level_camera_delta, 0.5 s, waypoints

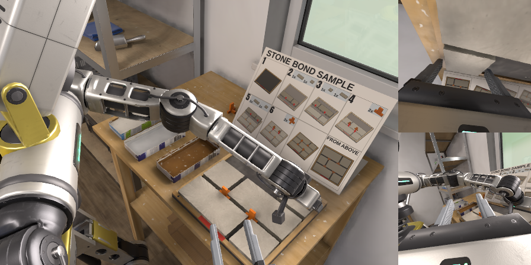R 58 502 302, -15 -16 98, 99 0 15, 52. L 279 688 519, 43 82 38, -67 0 75, 99. Base. Camera 726, 0 66 75, 100 0 0

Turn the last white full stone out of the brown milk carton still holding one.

R499500501500500499500 L470470530500499499500 B500500500
